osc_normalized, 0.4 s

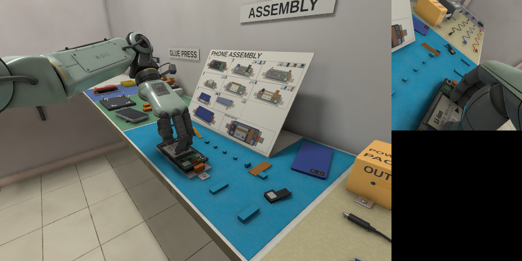R 473 195 52, 1 -4 -100, 28 -96 5, 39, tips 20 27 149, 30 86 150, 8 85 150, -13 48 80. Camera 374 -263 301, 29 86 -43, 94 -34 -4

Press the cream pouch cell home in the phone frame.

[0.017, -0.008, -0.002, 0.066, 0.017, 0.000, 0.32, 0.000, 0.000, 0.000, 0.000, 0.000, 0.000, 0.000, 0.000, 0.000, 0.000, 0.000, 0.000]
